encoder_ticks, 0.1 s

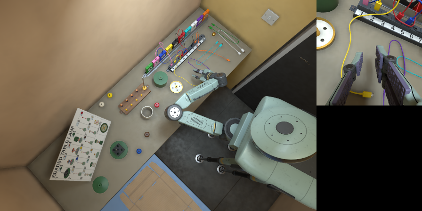R joints -18 99 83 139 -61 -99 54, 575 -289 93, 64 -17 -75, 3 -97 25, 24. Torso joints 607. Base. Camera 552 328 1440, 10 -21 -97, -87 -49 1
1838,3169,2993,3632,1357,922,2665,24,607,0,0,2048

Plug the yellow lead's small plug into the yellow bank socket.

1834,3179,2954,3603,1233,943,2641,24,607,0,0,2048
